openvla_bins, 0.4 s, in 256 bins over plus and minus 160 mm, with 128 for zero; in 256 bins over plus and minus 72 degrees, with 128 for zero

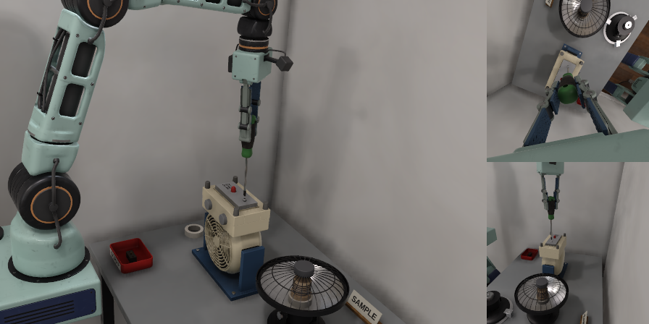R 12 -74 1246, -5 92 40, -35 36 -87, 31. Base. Camera 841, 7 -91 -40

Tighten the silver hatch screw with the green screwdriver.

128 129 126 134 47 93 40 128 128 128
